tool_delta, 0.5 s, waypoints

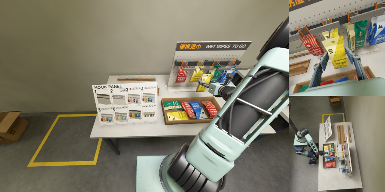R 440 494 569, -1 44 90, 100 0 2, 66. Base. Camera 715, 0 75 66, 100 0 0

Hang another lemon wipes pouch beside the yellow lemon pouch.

R493488498500500500499
